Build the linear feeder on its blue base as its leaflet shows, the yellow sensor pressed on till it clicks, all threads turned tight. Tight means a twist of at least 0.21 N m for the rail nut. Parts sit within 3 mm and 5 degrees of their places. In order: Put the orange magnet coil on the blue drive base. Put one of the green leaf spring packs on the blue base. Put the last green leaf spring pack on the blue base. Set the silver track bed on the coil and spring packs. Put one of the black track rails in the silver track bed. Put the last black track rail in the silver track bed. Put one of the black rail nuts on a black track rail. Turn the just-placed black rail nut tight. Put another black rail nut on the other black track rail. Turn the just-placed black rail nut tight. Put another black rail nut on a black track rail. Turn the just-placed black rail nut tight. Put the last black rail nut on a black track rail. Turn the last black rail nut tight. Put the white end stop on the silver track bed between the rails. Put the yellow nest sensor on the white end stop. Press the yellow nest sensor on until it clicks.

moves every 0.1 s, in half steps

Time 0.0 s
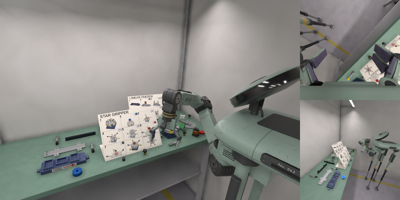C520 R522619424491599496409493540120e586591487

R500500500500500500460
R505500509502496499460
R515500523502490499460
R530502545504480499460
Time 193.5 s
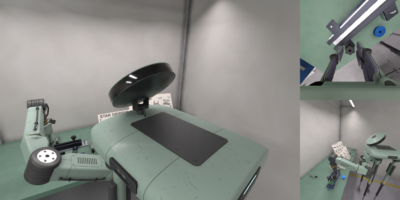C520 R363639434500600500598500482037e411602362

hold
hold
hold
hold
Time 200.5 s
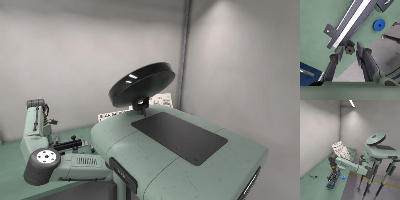C520 R363639434501600499595499468037e411603362

R500500500500454500500
hold
hold
hold
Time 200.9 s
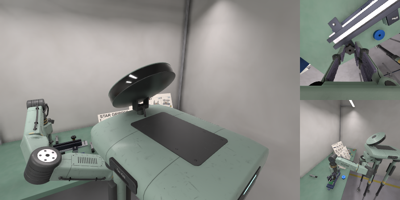C520 R363639434501600500599499488027e411602362

hold
hold
hold
R500500500500546500500
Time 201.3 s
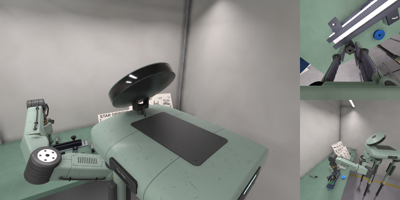C520 R363639434500600500599499484026e411602362

R500500500500592500500
R500500500500612500500
R502500499500616500500e492516500
R502500499502616499500e500498500
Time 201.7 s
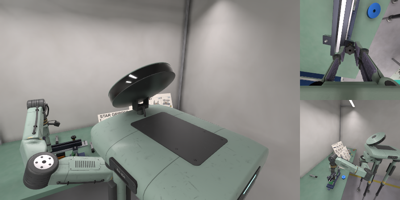C520 R363639434500600499555500417026e408608362

R502500499501614498500e500500500
R502500499499612498500e502498499
R502500499500614500500e498504501
R502500499499614498500e502496499
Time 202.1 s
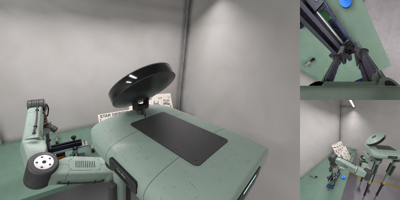C520 R363639434500600500476500403026e408608362

R502500499499612498500e500500500
R502500499499614498500e502498499
R502500499499612498500e502498499
R501500498499614498500e499504498
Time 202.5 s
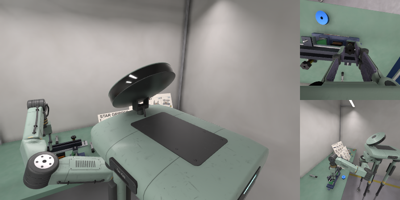C520 R363639434500600500417500445026e408608362

R501500498499612498500e502496499
R501500498499616498500e498504501
R501500498499614498500e502496499
R499500498499614498500e500500500
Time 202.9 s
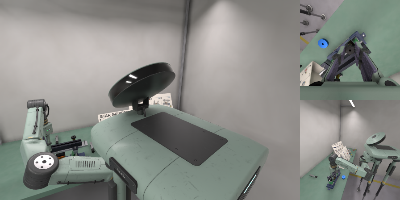C520 R363639434500600500406500535026e408608362

R499500498499614498500e501498502
R499500498499612498500e499500502
R499500498499612498500e497504503
R499500498499598498500e502492501
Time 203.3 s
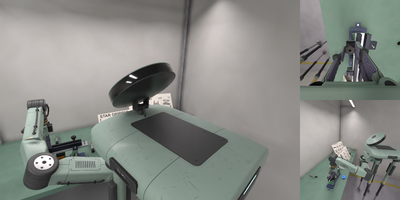C520 R363639434500600500461500592026e408608362

R499500498499580498500e502492501
R499500498499570498500
R500500500498570499500e493512504
R500500500498570501500e502490501
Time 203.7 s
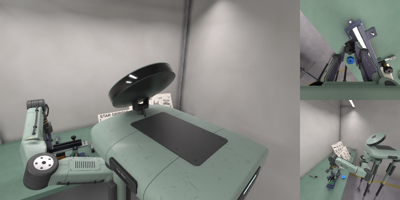C520 R363639434500600500512500599026e408609362

R500500500500566500500e504488501
R500500500500544500500
hold
hold
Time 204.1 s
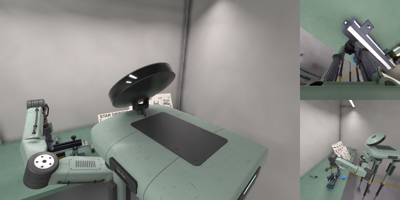C520 R363639434500600500535500594026e408608362

hold
R500500500500502500512
hold
hold
hold
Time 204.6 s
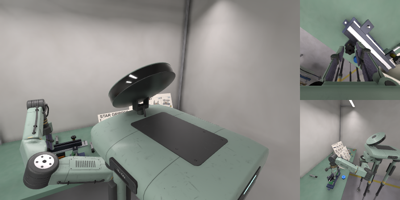C520 R363639434500600500536500593037e408608362

hold
hold
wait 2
R500494500
R501486504501500502515
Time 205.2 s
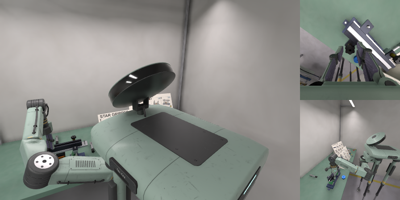C520 R363638434500600500536500593038e408608362

R501472516502500506500
R500462535504502513500
R501456560510502526500e505472515
R504456582515502537500e508472512
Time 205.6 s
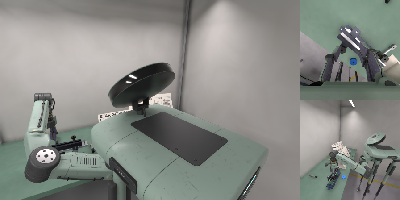C520 R363632442490599504537500593053e409604365

R506462596520502540500e504478513
R506472605522504537500e492490523
R509484608518506526500e470514546
R512494609512506513500e462520563
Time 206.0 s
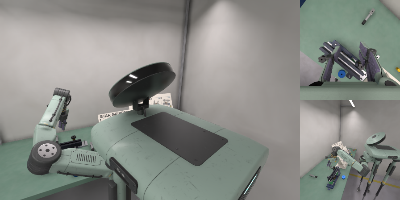C520 R365625466465592518540497592053e407602371

R513502613511506503500e466510577
R516504610510506499500e475500578
R517504608508506498500e476504582
R517504608508506498500e471524592
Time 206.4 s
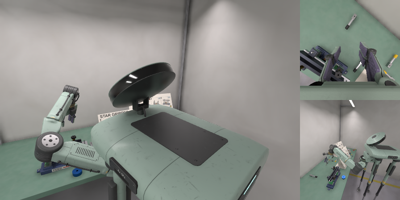C520 R369625489467591525544492589053e401603388

R514502604508506498500
R512500590506504498500
R509496566504504501500
R506496540
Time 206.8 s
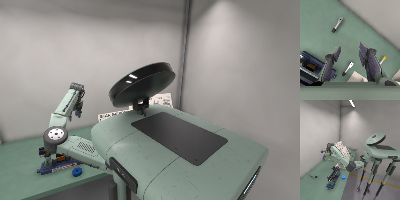C520 R371626506469591529547488588053e398605405

R501498518502500501500
R500498506502500501500
hold
hold
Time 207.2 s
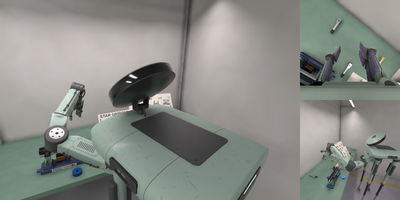C520 R371625508468590530547488588053e398605407

hold
B500498498
B499493493
B498487488
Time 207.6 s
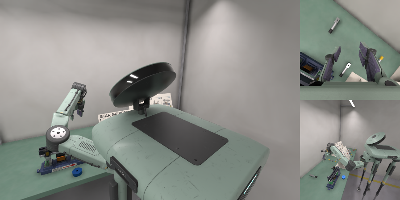C520 R374625510469590530548487587053e399606408

B497482483
B496478478
B494474474
B493469470
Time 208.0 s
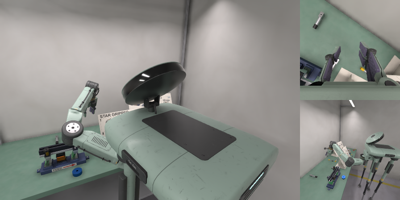C520 R390625523471590532553487584053e410606420

B493466467
B493463464
B492461461
B491459459
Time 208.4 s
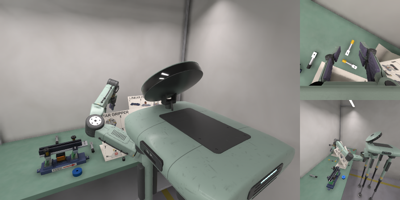C520 R427625546474590535562488577053e430606439

B491457458
B491456457
B491457458
B490457458
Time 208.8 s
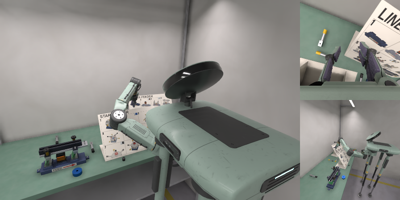C520 R467625565479590538572488569053e457605459

B491458459
B491460460
B492463463
B493465465
